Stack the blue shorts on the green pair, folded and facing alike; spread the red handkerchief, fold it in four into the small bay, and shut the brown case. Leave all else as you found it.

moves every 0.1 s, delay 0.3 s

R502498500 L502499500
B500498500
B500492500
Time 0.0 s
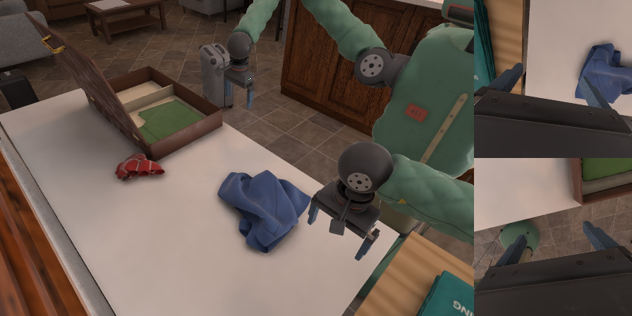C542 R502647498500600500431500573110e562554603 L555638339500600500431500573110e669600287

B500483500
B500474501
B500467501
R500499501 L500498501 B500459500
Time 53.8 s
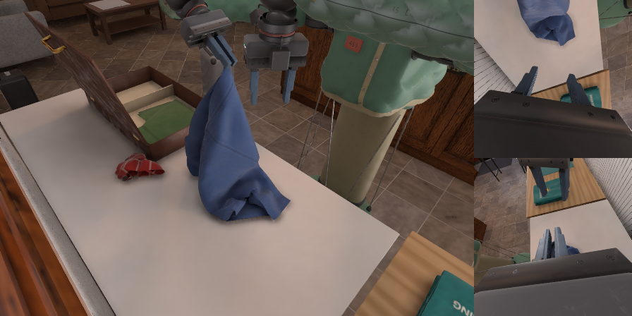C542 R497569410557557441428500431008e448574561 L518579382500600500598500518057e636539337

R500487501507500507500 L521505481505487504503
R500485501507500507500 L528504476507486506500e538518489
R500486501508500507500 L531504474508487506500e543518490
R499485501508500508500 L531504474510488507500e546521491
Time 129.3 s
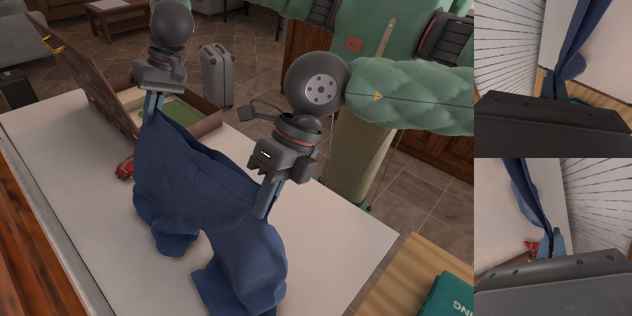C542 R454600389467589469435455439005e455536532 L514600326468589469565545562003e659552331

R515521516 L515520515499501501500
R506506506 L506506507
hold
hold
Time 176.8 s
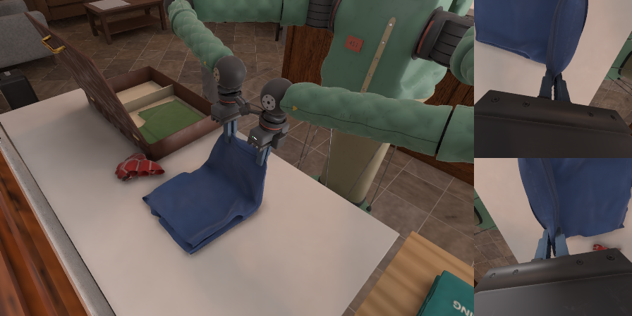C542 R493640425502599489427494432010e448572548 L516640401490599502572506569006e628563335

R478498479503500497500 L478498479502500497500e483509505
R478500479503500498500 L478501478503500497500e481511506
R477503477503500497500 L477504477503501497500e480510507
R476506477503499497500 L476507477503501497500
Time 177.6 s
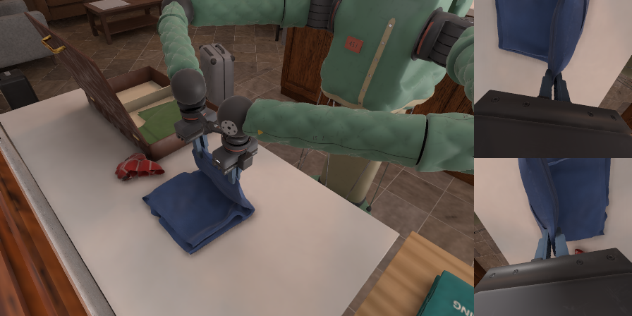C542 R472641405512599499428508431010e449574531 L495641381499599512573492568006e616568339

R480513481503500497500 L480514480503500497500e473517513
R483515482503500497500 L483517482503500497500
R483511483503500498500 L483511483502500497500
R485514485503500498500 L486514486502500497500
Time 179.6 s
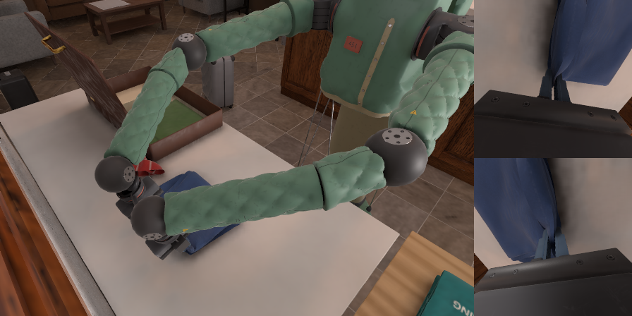C542 R444673379528595515432531434010e463592491 L467673355517595527570469564006e582591360

R501499500500500500510 L501500500501500500512
R500499500500500500508 L501500500
R500499499500500500521 L500499499500500500525
R499499498499500501500 L499498498499500501500
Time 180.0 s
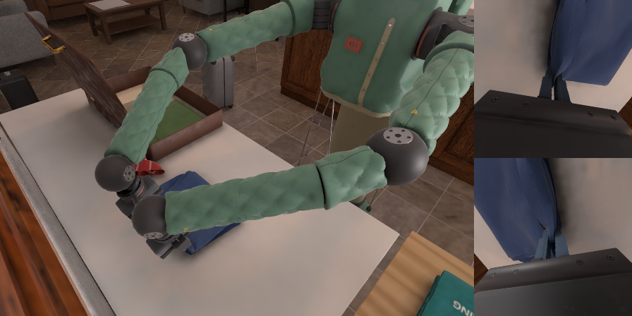C542 R444673379528595515432531434010e463593491 L467673355516595527570469564006e582592360

R498498498499500501518 L499498497499500501505
R497498497499500501500 L498499496499500501500
R495497494499500502500 L495498494499500501500
R490496489498500503500 L490496490498500502500
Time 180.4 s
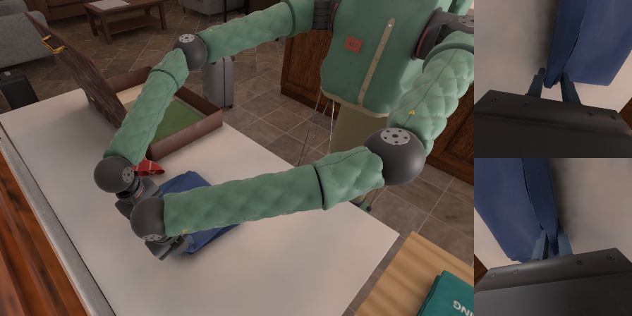C542 R443673378528595514431530434032e464593491 L466673354516595527570470564036e581592361

R486493486497500504500 L487493487496500504500
R486491485496500505500 L485490486495500505500e477500524
R489484489495500506500 L490484488495499506500e484495514
R495475494493500507500 L495475494494499507500
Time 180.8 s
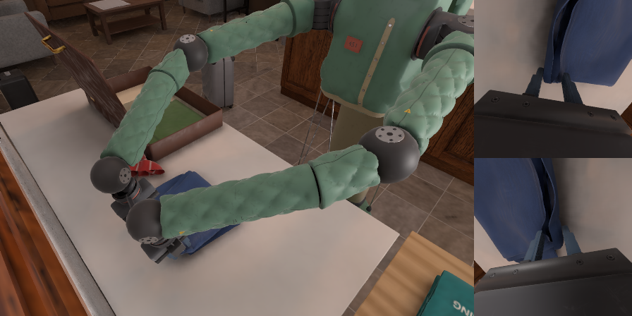C542 R439673375525596512431527433036e466593487 L463673350514596525571473565036e577592364

R500468500493501508500e494486507 L501468498493500508500
R502464501492501508500e493483512 L502463501492500508500
R505466504493500508504 L505465504493500508504
R509473512494500507500 L511473510494499507500
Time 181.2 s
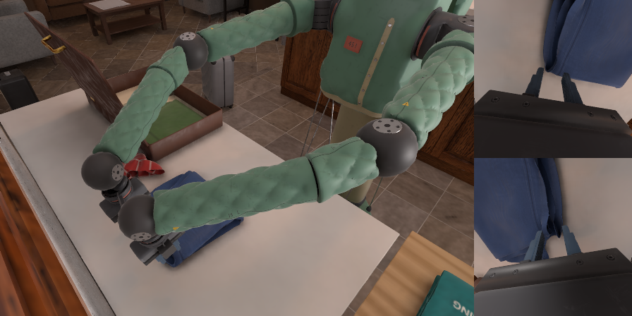C542 R435664371516599503428514432036e463587491 L459664346504599516572486567036e581584360

R516481523495501505511 L521481517495499506512
R522482533495501504500e486493540 L529483526496500505500
R528484542496500504509e485492545 L537484533496500505509
R531486546496500504500e488495546 L540487537496500504500e528489484
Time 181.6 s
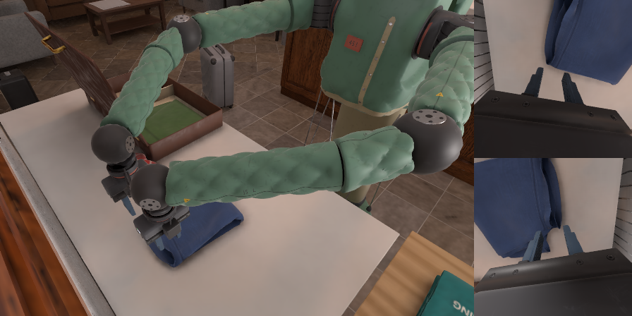C542 R438654374506600495427501431048e456579504 L461654349495600507573499569048e592575351

R531492545497500504506e491500541 L539492535497500504506e525491487
R527494540497500504500e493498536 L535493531497500504500
R525502537497500504505 L533502528497500503505
R523505534497500504500 L530505526496500503500
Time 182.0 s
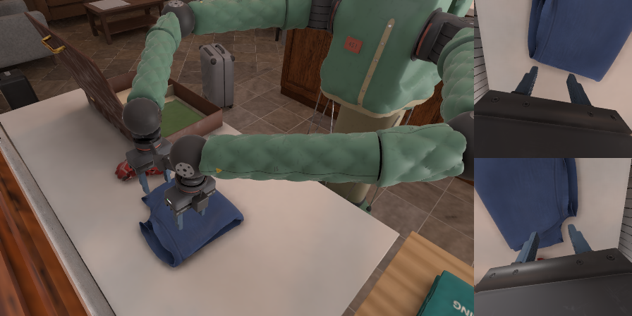C542 R449648391500599488427491432063e450574527 L476649363488599500572509569063e608567342

R523509534498500504505 L530508526496500503504
R523512534498500504500e499506525 L531512527496499503500e509502496
R523515534498501505503e499506523 L530516526496499502504e502501499
R523518533498501505500e500509522 L529518526495500502500e504506498
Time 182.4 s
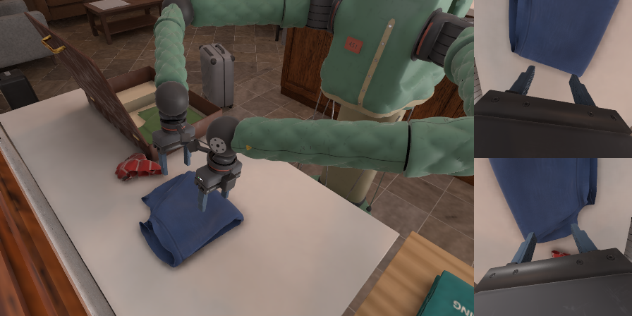C542 R458649407493598483428483433073e448575542 L489649375482598495571517568072e617566339

R518517525499500503500e500510514 L523517520
R509508512 L512509509499500501500
hold
R501499499500500500500 L501499499
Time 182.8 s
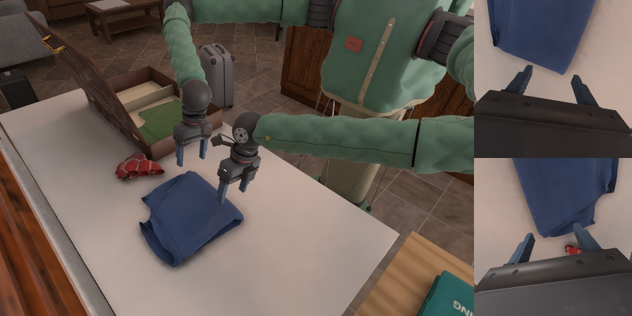C542 R467657421486597480429476434076e448577553 L500657386479597488570524567076e620566337

hold
hold
hold
hold
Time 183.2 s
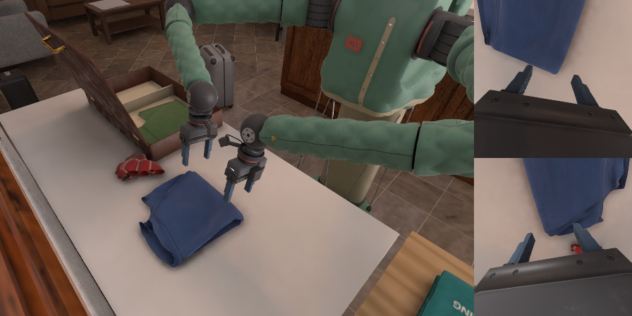C542 R468658422486597480429476434076e448577554 L502658387478597488570524567076e621567337

L501498500
R502498500
hold
hold
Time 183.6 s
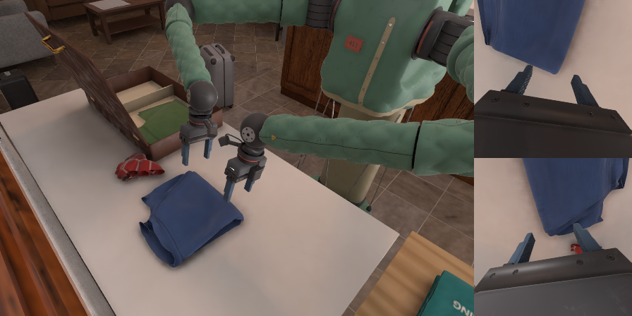C542 R468658422486597480429476434076e448577554 L501658387478597488570524567076e621566337

R501498500
R500500500 L501500500
R498511499501500501500 L499511499499500499500
R495522498501500502497 L496522499498499499497
R495526498 L495526499499499499500
R496525499501500501500 L495525499499500499500
R497521499 L497521499
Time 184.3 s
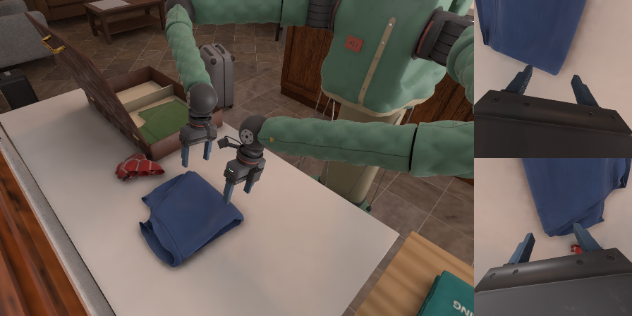C542 R467662422485597480429476434076e448579552 L501662386479597486570524567076e618569338

R499518499 L500518500
R500516499e501509490 L501517499e492513502
R500515499 L500515498
R500513499 L500513499
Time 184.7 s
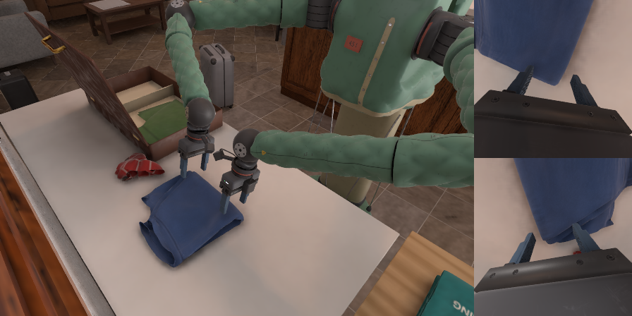C542 R465672421485597481429476433073e448584551 L499672386481597486570524567073e615575339

R501512499 L500511500
R501506500 L501506500
hold
hold
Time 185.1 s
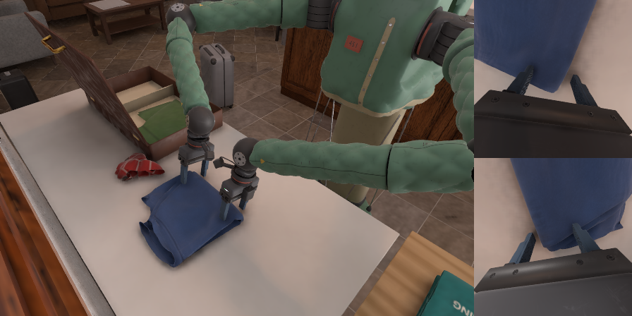C542 R464679421484597481429476433073e448586549 L498679386481597485570524567073e614578340

hold
hold
hold
hold
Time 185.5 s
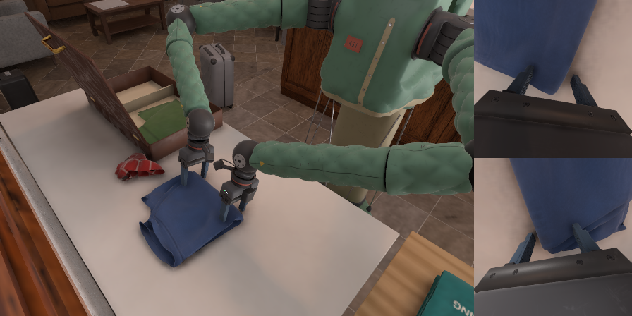C542 R464679421484597481429476433073e448587549 L498679385480597485570524567073e614578340

R501499499500500500486 L500499500500500500486
R501499499500500500472 L500499499500500500471
R500499499
L501499499
hold
R501498500500500500490 L501499500500500500490
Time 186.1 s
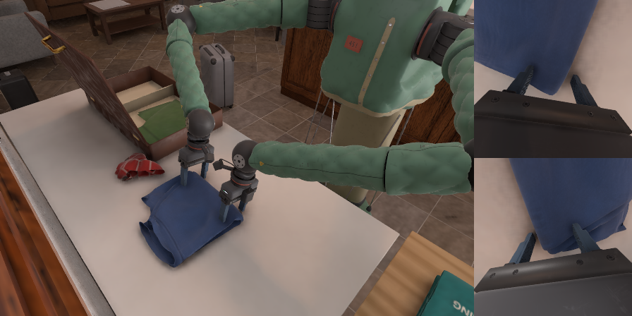C542 R464680420485597481429476433058e448587549 L498679385481597485570524567054e614578340

R501498500500500500490 L501499500500500500490
R501499499500500500497 L501500500500500500497
hold
R501499500 L501499500
